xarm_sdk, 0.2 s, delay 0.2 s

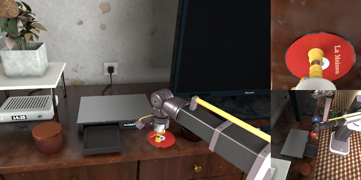R 441 -567 1, 0 0 -100, 58 -82 0, 0. Camera 614 97 550, -10 -90 -43, -100 9 3
arm.set_servo_cartesian([440.9, -566.5, 0.8, 179.9, 0.0, 35.3])
arm.set_gripper_position(0)

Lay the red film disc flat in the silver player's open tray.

arm.set_servo_cartesian([461.2, -565.9, 52.2, 179.9, 0.1, 35.3])
